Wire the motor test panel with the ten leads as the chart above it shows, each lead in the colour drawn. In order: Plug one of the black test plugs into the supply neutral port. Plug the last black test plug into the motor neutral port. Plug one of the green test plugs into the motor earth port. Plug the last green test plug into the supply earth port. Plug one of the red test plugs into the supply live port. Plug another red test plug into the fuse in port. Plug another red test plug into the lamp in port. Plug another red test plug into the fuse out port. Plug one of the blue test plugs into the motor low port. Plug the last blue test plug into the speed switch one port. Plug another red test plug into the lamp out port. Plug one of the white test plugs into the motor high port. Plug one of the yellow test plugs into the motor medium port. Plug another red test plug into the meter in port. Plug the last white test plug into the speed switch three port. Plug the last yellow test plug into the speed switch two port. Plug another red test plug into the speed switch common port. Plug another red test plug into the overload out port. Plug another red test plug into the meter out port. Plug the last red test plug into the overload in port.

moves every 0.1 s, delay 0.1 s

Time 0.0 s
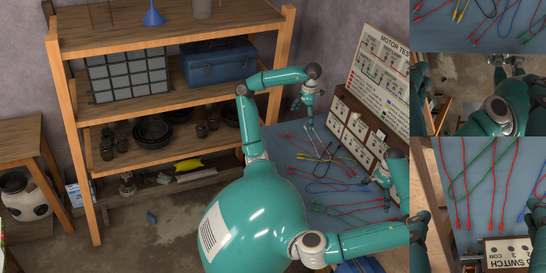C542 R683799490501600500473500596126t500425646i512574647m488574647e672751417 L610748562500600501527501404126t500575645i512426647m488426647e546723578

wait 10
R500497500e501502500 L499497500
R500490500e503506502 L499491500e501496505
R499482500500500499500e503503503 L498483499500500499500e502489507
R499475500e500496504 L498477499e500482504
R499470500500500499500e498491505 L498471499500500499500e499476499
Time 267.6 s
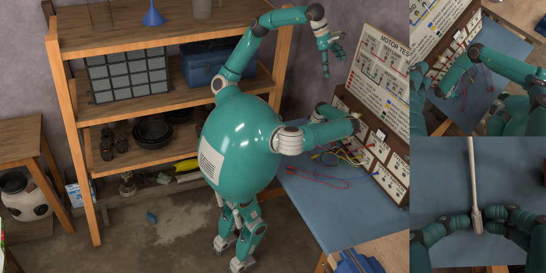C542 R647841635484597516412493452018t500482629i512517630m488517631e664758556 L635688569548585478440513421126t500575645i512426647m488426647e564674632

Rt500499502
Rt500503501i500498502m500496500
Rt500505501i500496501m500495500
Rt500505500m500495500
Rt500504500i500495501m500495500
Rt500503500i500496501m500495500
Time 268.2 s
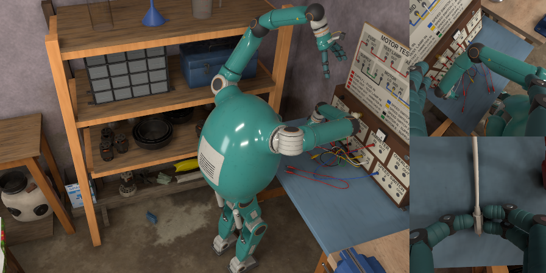C542 R647841634484598516412493453009t500487630i512513630m488513631e664758556 L635688569548585478440513421126t500575645i512426647m488426647e564674632

Rt500498500i500499501m500500499
Rt500504497i500497499m500495497
Rt500510493i500492496m500491494
R500502499t500515490i500489494m500487493
R497494498
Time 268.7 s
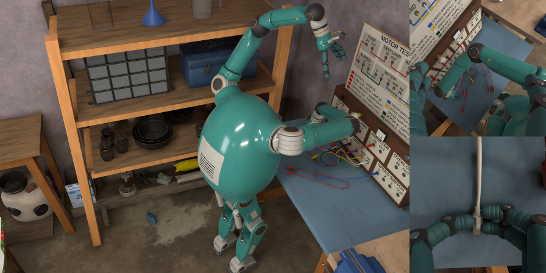C542 R647842634484598515412493453006t500488629i512510629m488511630e664758556 L635688569548585478440513421126t500575645i512426647m488426647e564674632

R494484497t500515491i500489495m500487494
R491473493500504500500t500511493i500492497m500490496
R490468487500509500500t500510494i500493497m500491496e508474485
R492469479500514500500e509471479
R495473472500517500500t500512492i500492495m500490494
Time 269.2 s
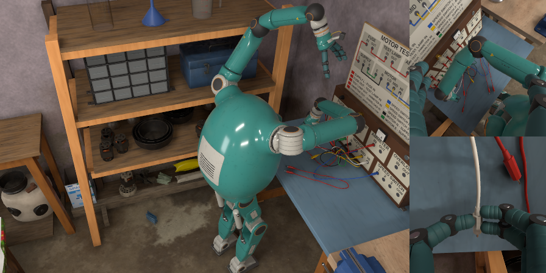C542 R643828629487598518407494464005t500488629i512510630m488510630e667747550 L635688569548585478440513421126t500575645i512426647m488426647e564674632

R499476468500517500500t500510493i500493496m500491495
R500479466499518501500t500512492i500492495m500490494
R502483465499518501500t500511493i500492496m500490495
R504485463499518500500
R507490462499517500500t500510493i500493496m500491495
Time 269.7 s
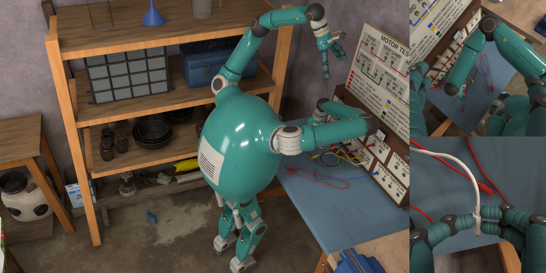C542 R644817610493597521400494496005t500488629i512510630m488510630e670737531 L635688569548585478440513421126t500575645i512426647m488426647e564674632

R509493462499518500500e500488462
R510497462499518500500e498490462
R511497463500517500500e496492462
R510499467500515501500
R508500474499512501500
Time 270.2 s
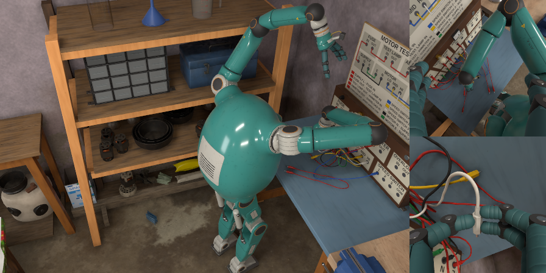C542 R649815591500597523404493527005t500488629i512510630m488510630e669732510 L635688569548585478440513421126t500575645i512426647m488426647e564674633

R505499486499507500500
hold
hold
hold
B500500499
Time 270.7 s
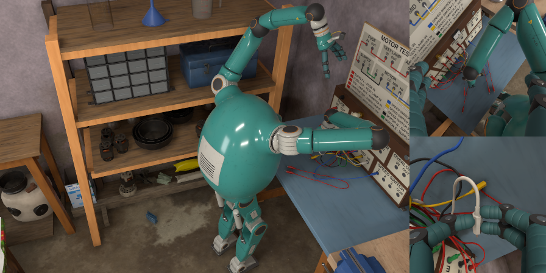C542 R650815587501598522406493533005t500488629i512510630m488510630e668732507 L635688569548585478440513421126t500575645i512426647m488426647e564674632

B498499489
B494498472
B490498456
R499500498 B489497448
B490497451
